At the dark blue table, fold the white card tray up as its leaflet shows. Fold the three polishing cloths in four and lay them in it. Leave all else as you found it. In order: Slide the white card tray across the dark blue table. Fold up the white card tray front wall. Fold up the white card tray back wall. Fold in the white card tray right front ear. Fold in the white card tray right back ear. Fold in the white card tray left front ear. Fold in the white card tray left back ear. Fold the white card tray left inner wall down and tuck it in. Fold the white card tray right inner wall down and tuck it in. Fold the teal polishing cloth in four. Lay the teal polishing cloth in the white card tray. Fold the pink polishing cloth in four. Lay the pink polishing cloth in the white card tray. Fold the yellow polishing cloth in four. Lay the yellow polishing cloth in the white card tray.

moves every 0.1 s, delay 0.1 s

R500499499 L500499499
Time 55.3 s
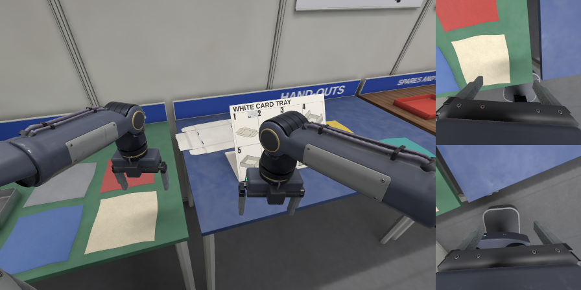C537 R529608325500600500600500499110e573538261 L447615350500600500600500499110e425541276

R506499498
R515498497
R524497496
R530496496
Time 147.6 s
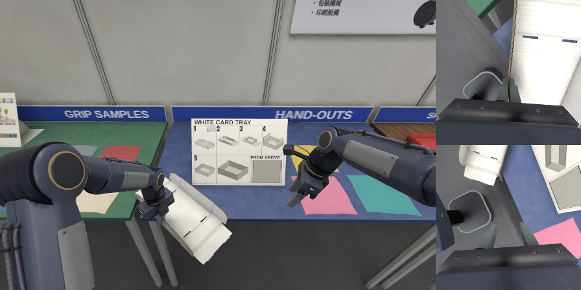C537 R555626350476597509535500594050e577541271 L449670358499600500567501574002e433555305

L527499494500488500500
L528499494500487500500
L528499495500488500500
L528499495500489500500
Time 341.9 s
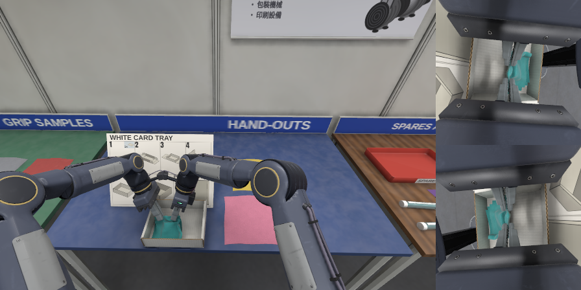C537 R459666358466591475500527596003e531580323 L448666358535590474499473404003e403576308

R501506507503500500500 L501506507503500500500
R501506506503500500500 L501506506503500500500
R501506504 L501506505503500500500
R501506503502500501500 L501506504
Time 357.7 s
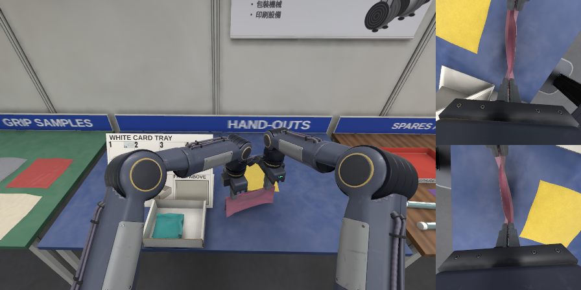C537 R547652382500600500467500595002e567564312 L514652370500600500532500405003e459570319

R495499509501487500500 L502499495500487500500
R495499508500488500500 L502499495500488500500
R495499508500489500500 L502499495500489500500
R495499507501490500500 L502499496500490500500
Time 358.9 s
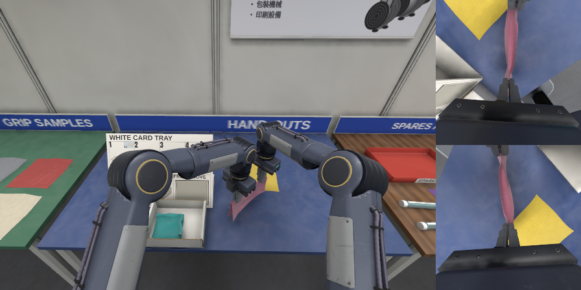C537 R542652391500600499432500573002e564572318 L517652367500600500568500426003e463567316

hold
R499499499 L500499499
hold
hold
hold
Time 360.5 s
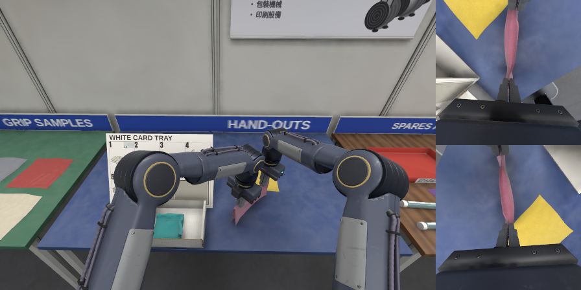C537 R545655388495600506431492572002e570568314 L520655364495600507569509428003e468566314

R507505491507500506500 L507506490507500507500e517500494
R507506491508500507500 L507506490508500507500
R508506491508500508500 L508507490508500508500
R508506490508500508500 L508506491508500508500
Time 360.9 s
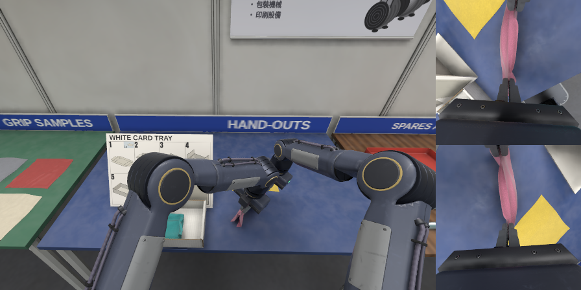C537 R548658385485598516432478571002e578565308 L524659360485597517567522430003e475565310

R508507490509500508500 L508507491509500509500
R508507491509500509500 L507507490509499508500
R508507490509500509500 L508507490509500508500
R508507490509500509500 L508508491509500509500
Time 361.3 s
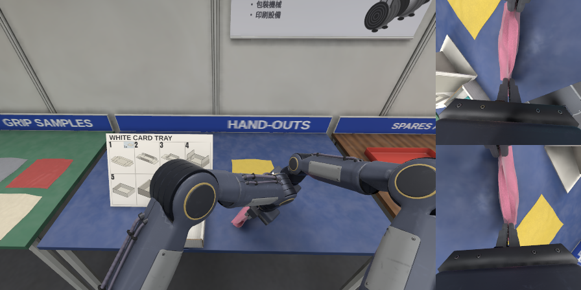C537 R552662381474592528436462567002e588564302 L527662357473592528564539434003e486566305

R508508490509500508500 L508508490509500509500
R508508491508500508500 L507508490508500508500
R507508491508500508500 L506507491508500507500
R507507492508500507500 L507508491508500507500
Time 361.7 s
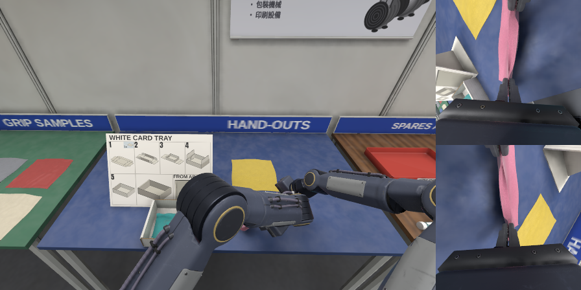C537 R556665377463584539442446561002e599568296 L531665353462584540558555440003e497570299

R506506492507500507500 L506507492507500507500
R506507491506500506500 L506507492506500506500
R506508492505500505500 L506507492505500505500
R506507493505500504500 L506507492505500504500
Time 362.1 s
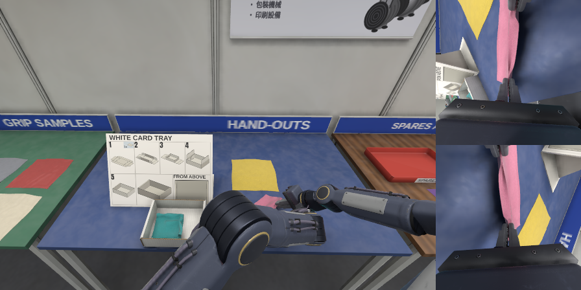C537 R559669374455575548448434555002e610576289 L534669350454575548552566446003e506575294

R505506493504500504500 L505506493504500504500
R504505493504500504500 L504505493503500504500
R504504494503500503500e516522487 L504504494503500503500
R504503496503500502500 L503504495503500502500
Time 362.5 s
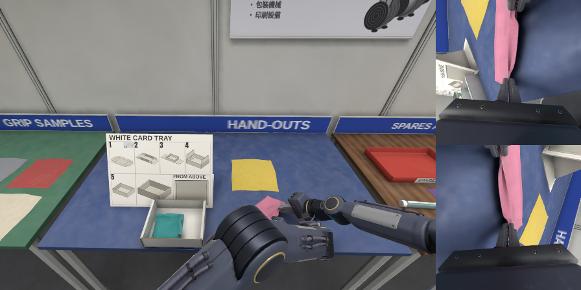C537 R561672371450569552452428550002e618585284 L536672347450569552548572450003e512580291

hold
R500500498
hold
R499499499
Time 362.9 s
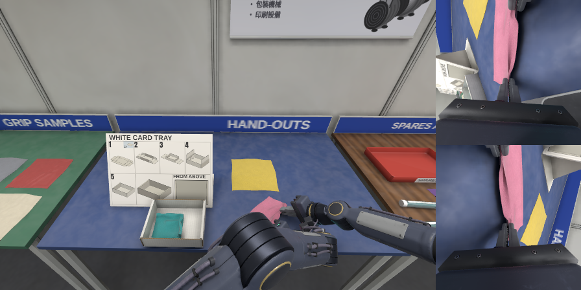C537 R562673370449567554454426549002e621589281 L537673346449567554546574452003e514582289

R499499500500500500522 L500499499500500500521
R498497501 L498497500
R496496502500500501500 L497496501
R495495502e502504500 L496495502
R496495502e501503501 L496495502
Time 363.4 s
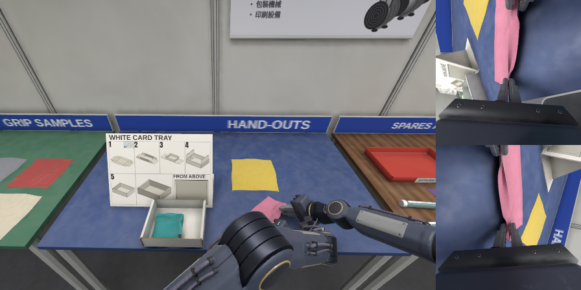C537 R562672371449567554454426549017e621589281 L537672347449567554546574452003e513582289

R498496501e500501501 L497496501
R499497499e501501499 L499498499
R502497496 L502497496
R504496494 L504496493
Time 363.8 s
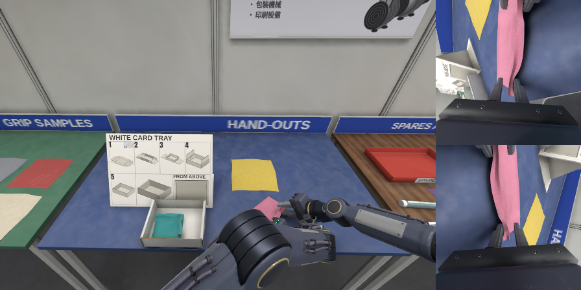C537 R561671371448567554454426549024e621589281 L536671347449567554546574452024e513581290

R506495492 L506495492
R506495492 L506495492
R506495492500500499500 L506494493499500500500
R505493493499500499503 L505493494498500499503
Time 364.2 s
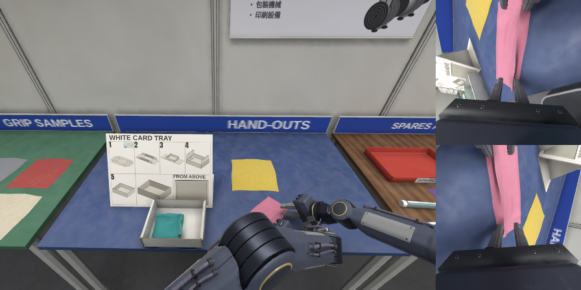C537 R564670369448567554454426549024e623589277 L539670344449567554546574452024e513581288

R503490496498500498500 L503491495498500498500
R501488497497500497504 L501489497497500497505
R499486498496500496500 L500487498496500496500
R499486499495500496505 L499486499496500495500
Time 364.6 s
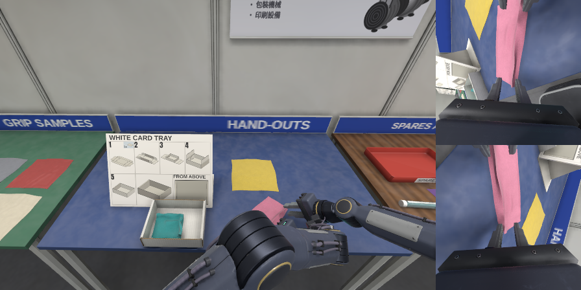C537 R566666367450570552452428551025e621583275 L541666343450570552548572449029e512578288

R499487499495501496500 L498487500496501495500
R499489498495502496500 L498488502496503496500
R499492497495505496500 L496492505496508495500
R499496496495508497500 L495496507496511495503
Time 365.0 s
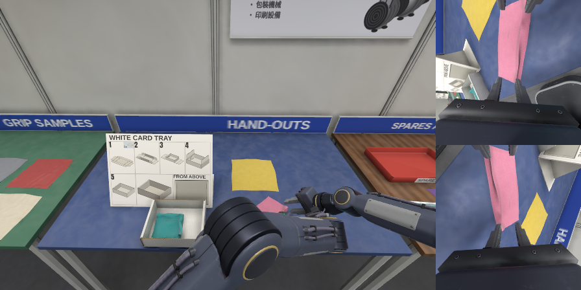C537 R565661366455576547449435557030e615574277 L541661343456576548551565444029e506572290

R498498494494510498500 L494499509497513495500
R499500494494511498503 L495500510497515494504
R498500495494512498500 L495500509496515494500
R497500494493512499500 L495499510496515495500
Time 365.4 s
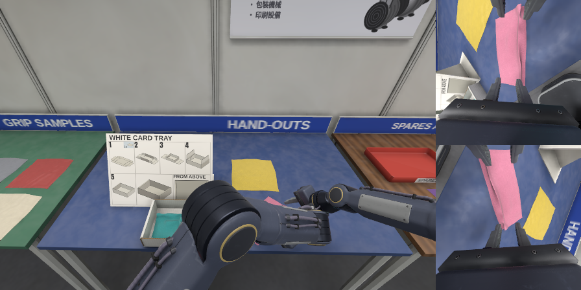C537 R565660365465581546456442569030e607565279 L539660347472582551544558431033e498565292

R497499494493512499500 L495500510496516495500
R497499494493512500500 L496500510496516495500
R496499494493513500500 L497500510495516494500
R495500494493513500500 L498499510495515495503
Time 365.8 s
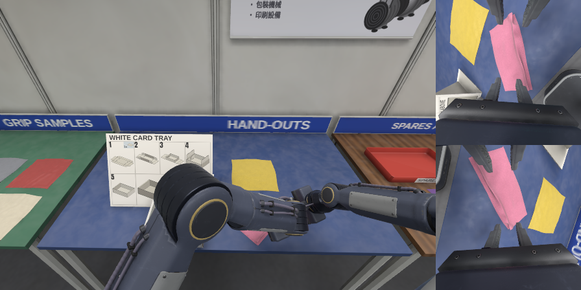C537 R565660363473586543469450581033e598557281 L537660352490586550530550419033e488560297

R494499495494513501500 L497499510495515495500
R495500495493513501503 L498500510494516496500
R494500495493513502500 L499501509493516496500
R493500496494513502500 L499500509494516496500
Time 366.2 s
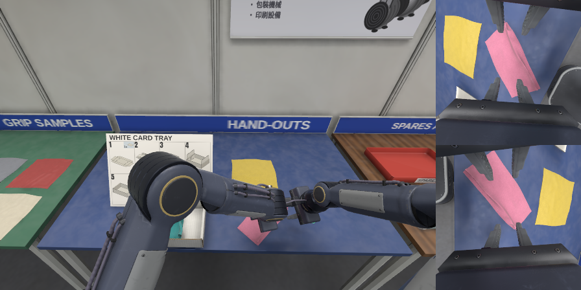C537 R563661360480590538487459590033e590553284 L537661356507590543513541410036e477560304

R493499496494513502500 L499499508494515496500
R493499496494512503504 L500500508494515497500
R493500496494513504500 L500500508493515497500
R493500497494513504500 L500500507493515497503
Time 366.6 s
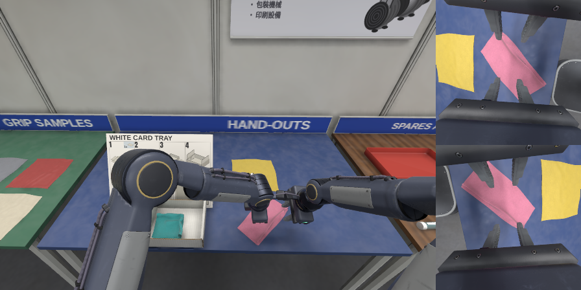C537 R560661359483593533506467594037e585551286 L537661360520593531494533406036e466564313

R492499498494512503500 L500500506494514498500
R492500498494512504500 L500500506494514498500
R492500498495512504500 L501500506494514498500
R492500498496512504503 L501500506494514499500
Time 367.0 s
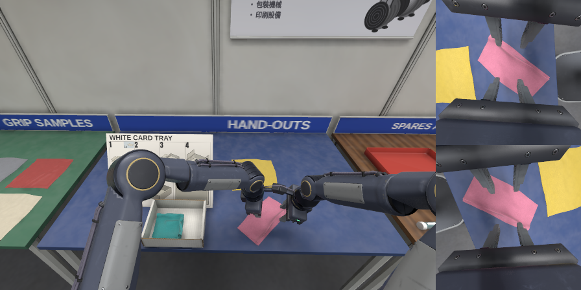C537 R557661358484595528526476594037e582551288 L537661363528595516475524406039e458572321

R493500498496512504500 L501500504494513499500
R493500499496512505500 L501500504494512499500
R493499500496511505500 L501499503494512500500
R493499500497510504500 L501499503495512500503
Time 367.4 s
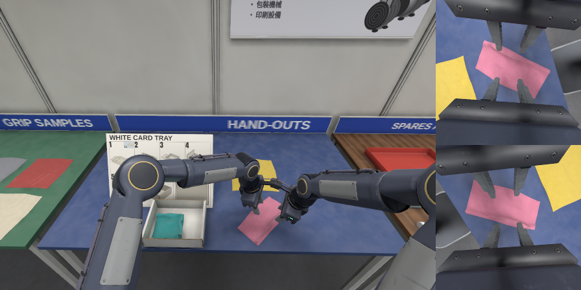C537 R555661358482595525544484589040e580551289 L538661366531595502457516411039e456581326

R493499500497510504500 L501500503495511500500
R494500500498510504500 L501500503495510501500
R495500500498509504500 L501500502495510501500
R494500500498509504500 L501500501496509501500
